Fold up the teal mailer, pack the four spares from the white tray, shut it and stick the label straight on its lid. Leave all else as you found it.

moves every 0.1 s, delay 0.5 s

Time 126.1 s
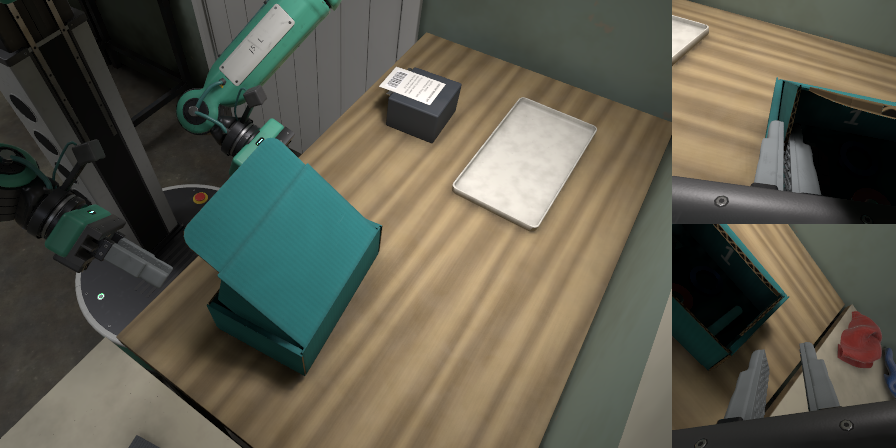C554 R444638329580551469520427434031e346562289 L492653378581538456453499412003e508579447

R501489503487490508500e499494499
R500493502492494505500e500497500
R500497501497498502500
hold
hold
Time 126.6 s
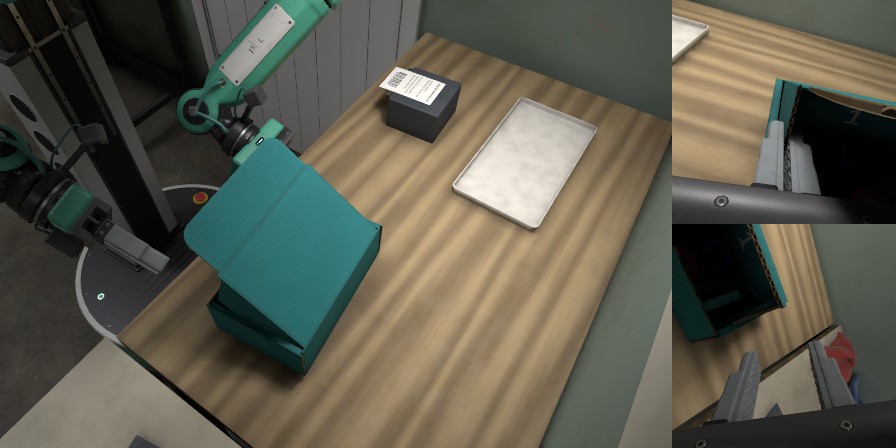C554 R445633330577556470544419460040e347556287 L492653378581538456453499412003e508579447

R509499514500501500497
R517499527
R520499534500500501496
R519499534500500500492e548517504
R518499534e548517506
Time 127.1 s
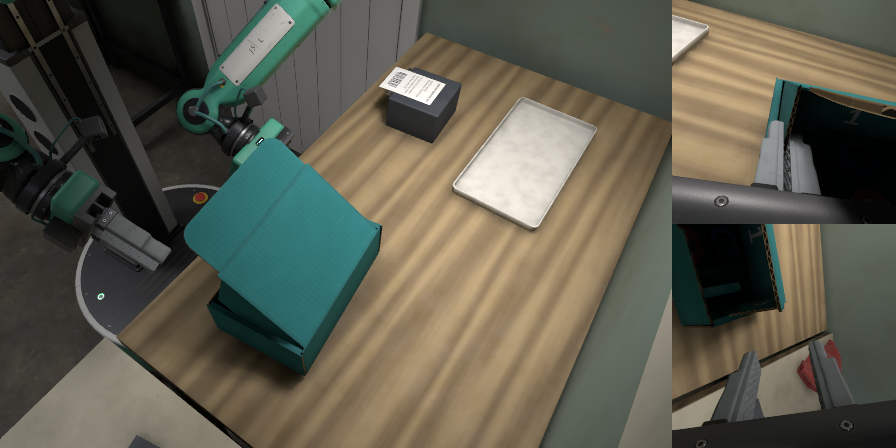C554 R445631330576558471552419472040e346555287 L492653378581538456453499412003e508579447

R517500534500500500496e547517509
R517500534
R517499531
R510499519
R503499508
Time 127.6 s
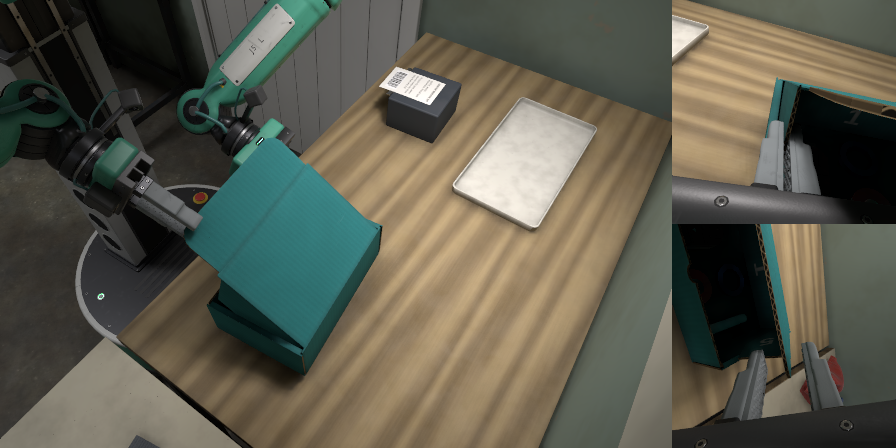C554 R453630343575559470552419472029e365562288 L492653378581538456453499412003e508579447

hold
R499499501500500500474
hold
hold
hold
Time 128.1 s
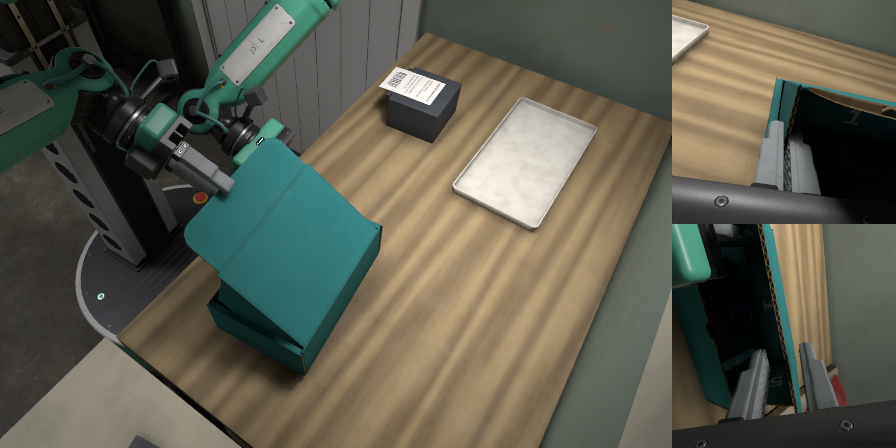C554 R462631358575559470552419471025e385570293 L492653378581538456453499412003e508579447

hold
hold
hold
hold
hold
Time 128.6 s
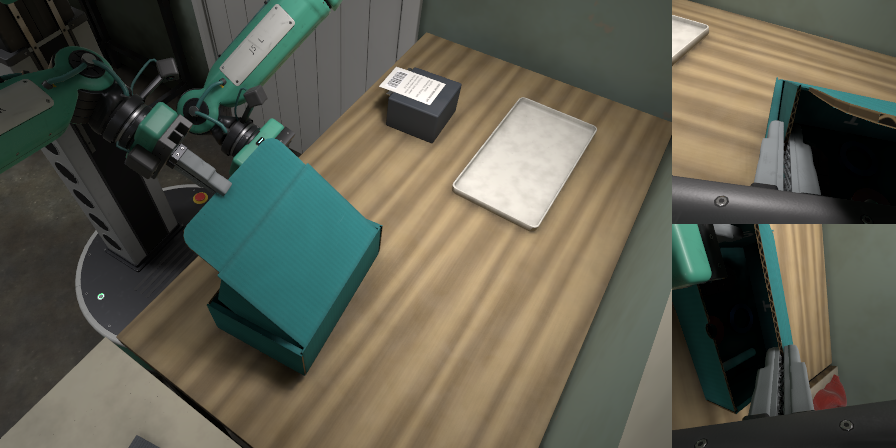C554 R462630358575559470552419472002e385571293 L492653378581538456453499412003e508579447

hold
R500500501
hold
hold
L499499501500500500517
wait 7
L492495506e500508507
L476488514e498523519
L478484527499500500497e502528535
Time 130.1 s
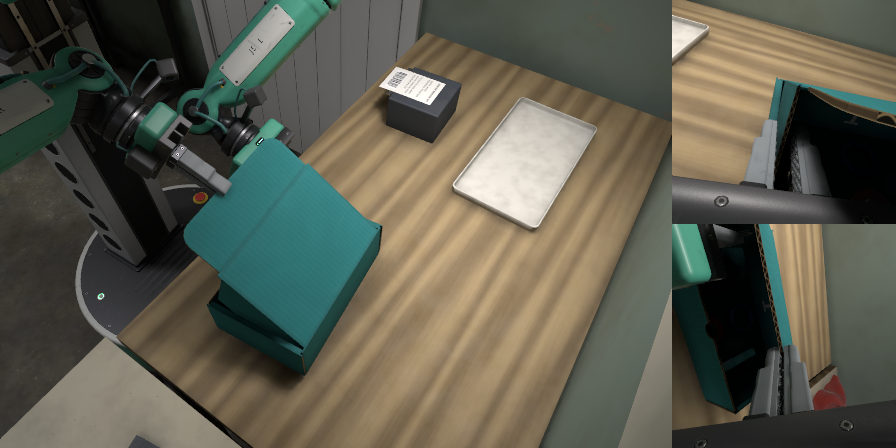C554 R462630358576558470551419472002e385571293 L492653378581538456453499412020e508579447

L500484538499500500500e511521555
R500500501 L518484539501500504500e519504561
L523483530504501510500
L521481516505502514496
L519478506506502516500
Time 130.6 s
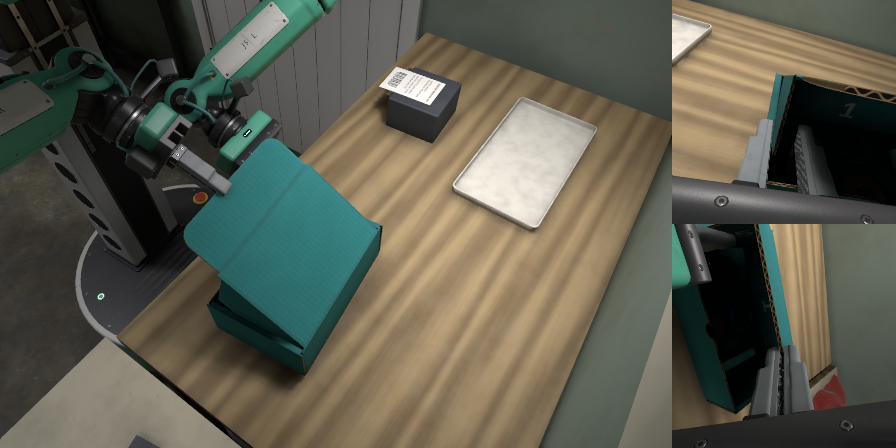C554 R462630358576558470551419472002e385571293 L486650382581538456453499412018e508583451

L517476499506502517500e518464524
L516476493506502517500e515464517
L515479487506502517496e511468511
L514484481506503517500e507473503
L512491475506503517500e505479495
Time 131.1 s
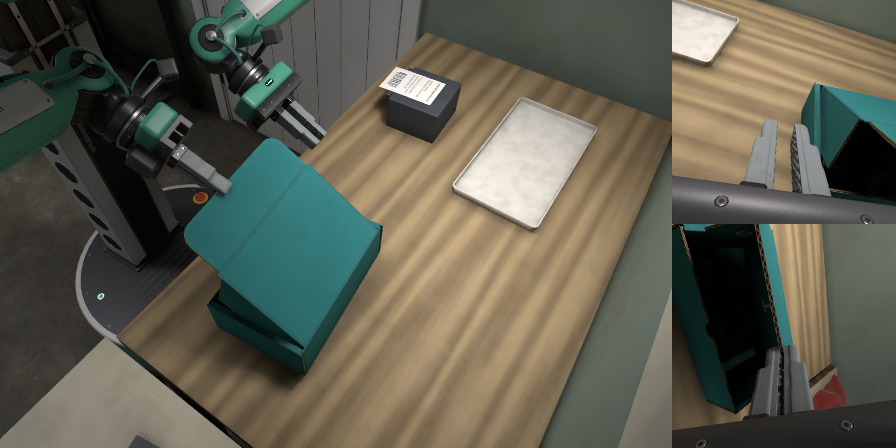C554 R462630358576558470551419472002e385571293 L494641396573553457452496413013e517582477

L510496472506502517500
L507500470506502517500
L506503469506502517500
L504505469506502517497
L503507470506502517500
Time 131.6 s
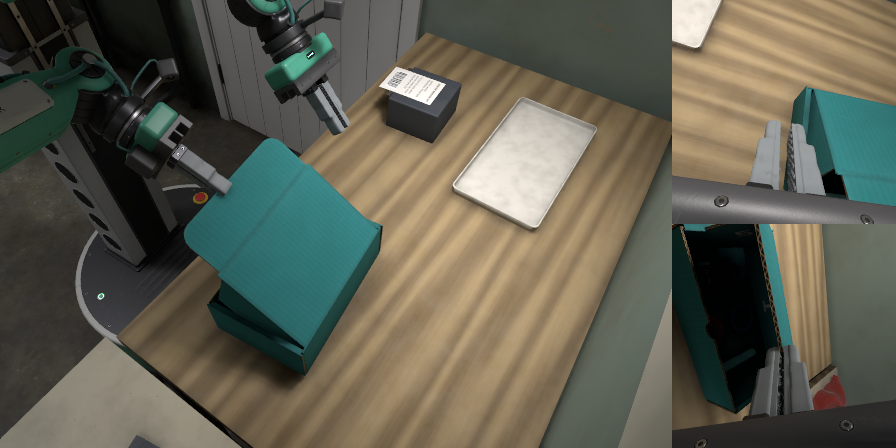C554 R462630358575558470551419472002e385570293 L502631391552576462451491414007e524564485

L501509470506502517500
L501510470506502517500
L500510470506502517500e488510466
L500512471506502517500e485512464
L497516472505502516500e481517463
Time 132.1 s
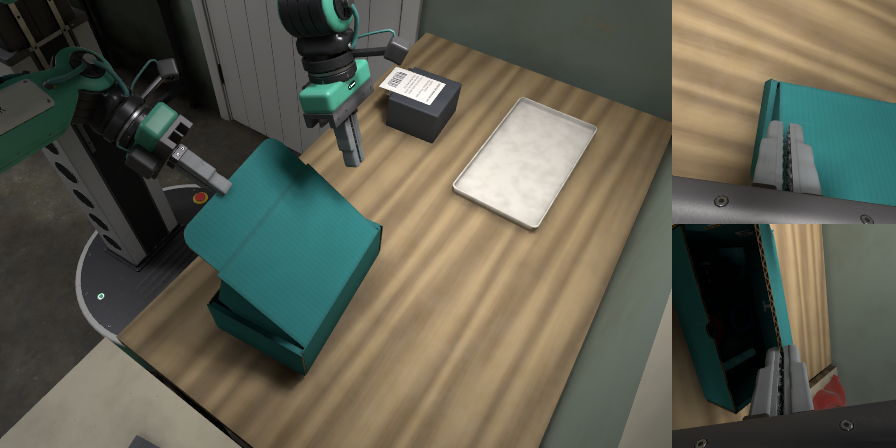C554 R462631358575558470552419472002e385571293 L507632373521593471452484414000e524560476

L495522472504502514500e477520461
L493529473503502509500
L490537475
L490532483500500500500
L495517494
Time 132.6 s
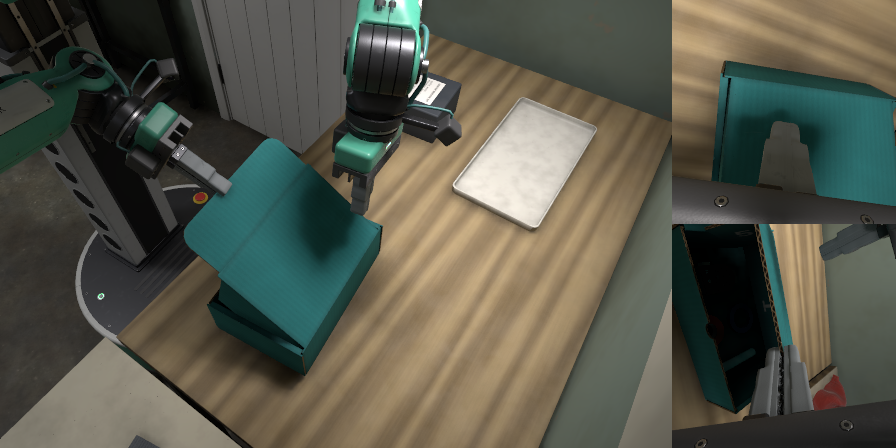C554 R462630358575558470551419472002e385571293 L508639356488598482455478413000e519565459

hold
hold
hold
L500506500
L500512500
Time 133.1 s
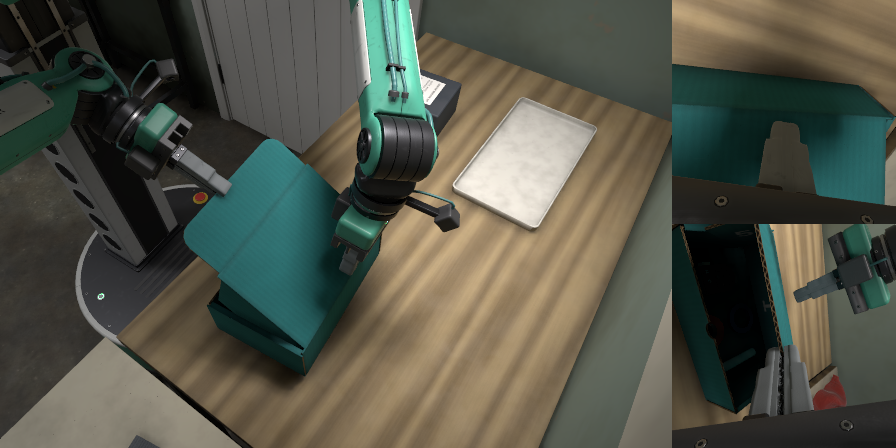C554 R462631358576558470551419472002e385571293 L504655343476596486455476414000e506576440

L499515501
R500500501499500499500 L500514501
R499502501496500494500 L500511502
R499504501493501488500e501517506
R499506501491501484500e502521509
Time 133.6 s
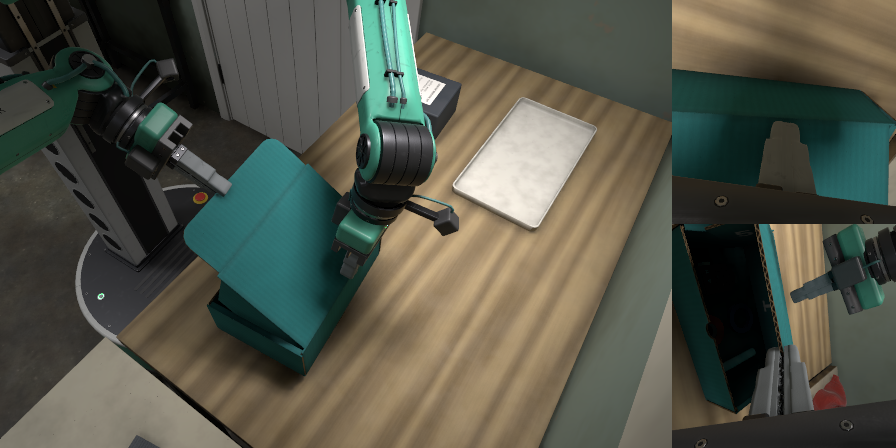C554 R462631358575558470551419472002e385571293 L504657343477596486455476414000e505577439

R500506501491501483500e502522510 L499509502
R500505500491501484500e502521510
R501505499490501484500e502521510
R503506498490501483500e494526512 L499509502
R504507497490501483500e490528513
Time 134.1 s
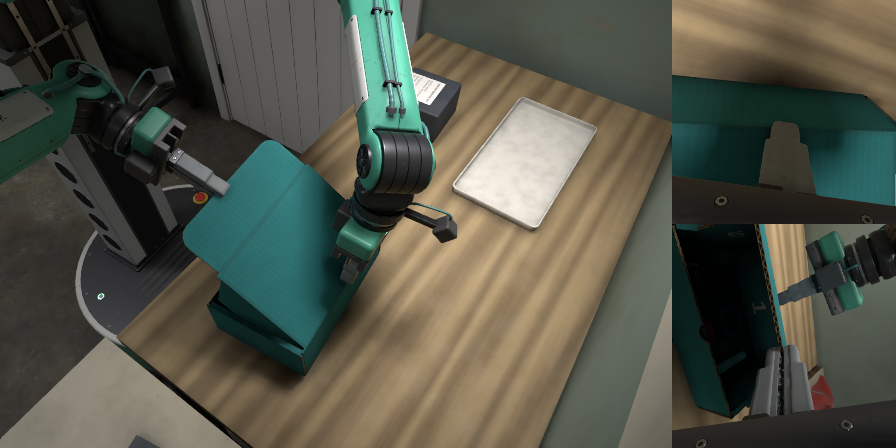C554 R461632359582547467541412477002e385574294 L504659343476596486456476414000e502579438

R505506497490501483500e488527513
R505506496490501483500e492524513
R506506496490501483500e496521513
R506506495491501484500e495521514
R506508495493501487500e497518513
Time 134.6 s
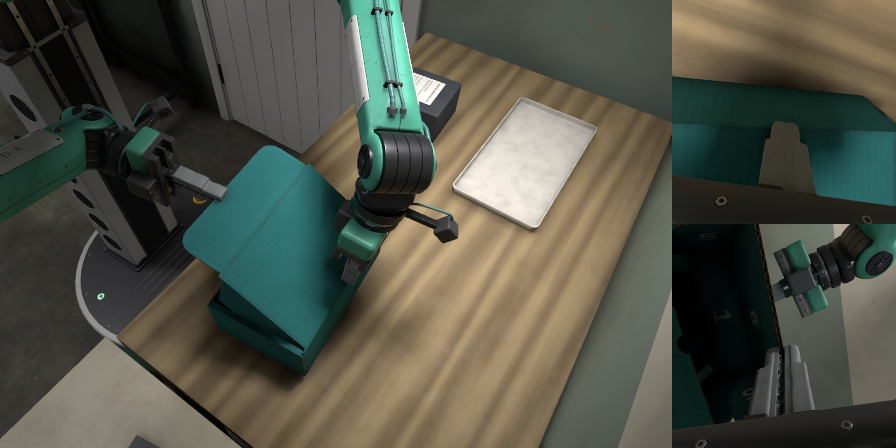C554 R460635359591514462512401493002e384586300 L505659342476596485456476414000e502579438

R506510495495501491500
R507512495497501495500
R508513494500501499500
R510515493502501503500
R511515492503500506517
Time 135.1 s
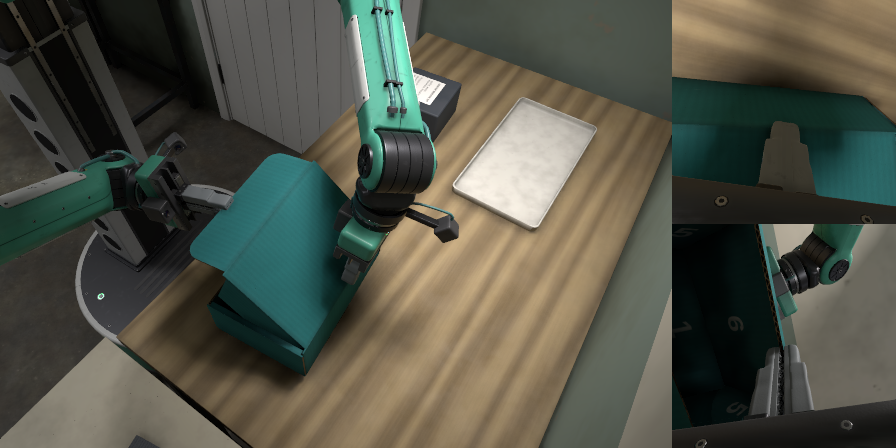C554 R462639359590479462482402510002e379599307 L505659342476596485456476414000e502579438

R511514492506500509500
R510513492508500513500
R508509495509500515500e499488490
R505505496509500516500
R503503497510500517500
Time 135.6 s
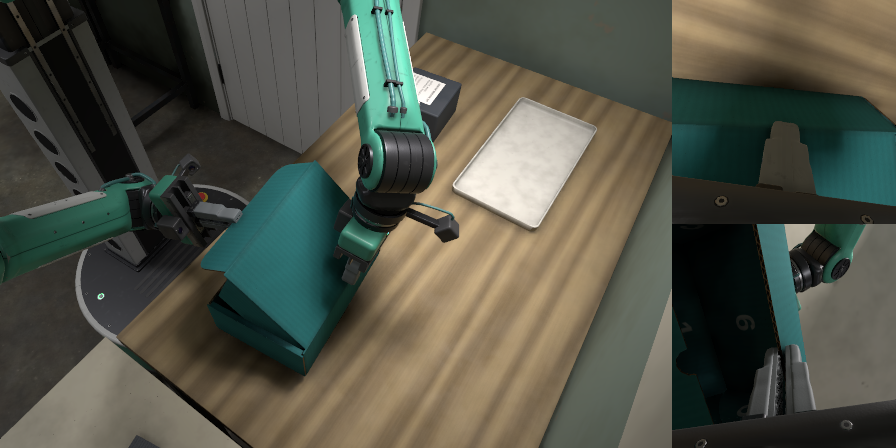C554 R465645357588472463476404514004e380604311 L505659342477596485456476414000e502579438

R502503498510500517500
R502503498509500517500
R502502498509500517500e501484489
R502502499510500516500
R502502499510500516500
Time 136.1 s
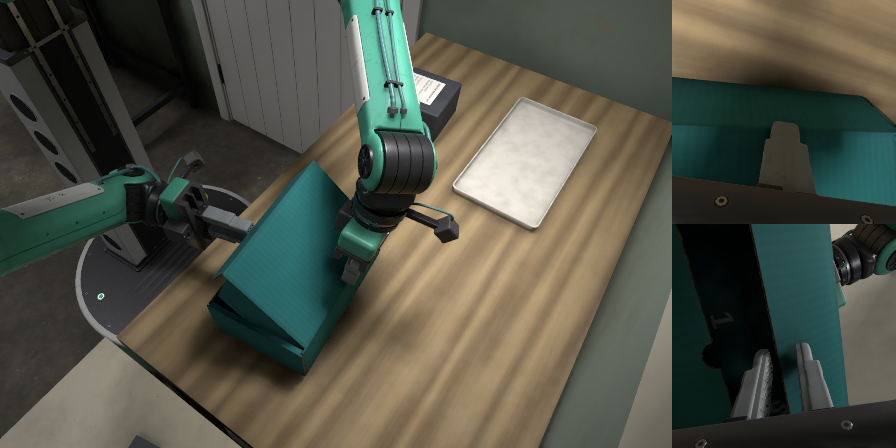C554 R468650355592496461496400502020e380601308 L505659342476596485456476414000e502579438

R501501500509500516500
R501501500509500517500
R501502501509500517500e508481491
R501502501509500516494
R502502500509499516500
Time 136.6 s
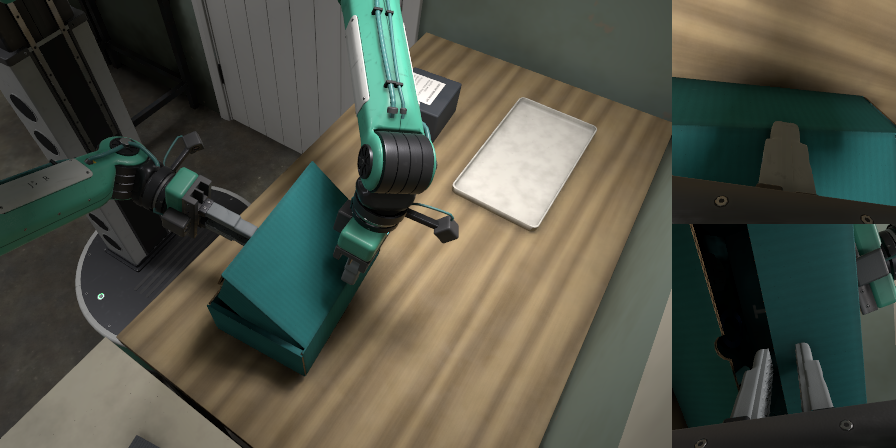C554 R468652354587534463530406483020e378593302 L505659342476596485456476414000e502579438

R502502500510499517494
R503502500510500517500
R503503500509500516494
R503505500509499516500e515481496
R501508501509499516500
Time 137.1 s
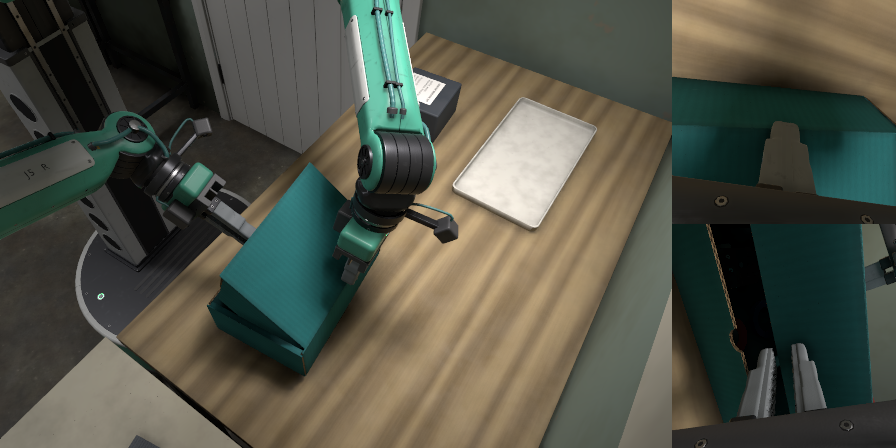C554 R468653354572563471555423469014e380585298 L505660342476596485456476414000e502579438

R498514503509500515500
R496518504508500514500
R497513503505500509500
hold
R501500501
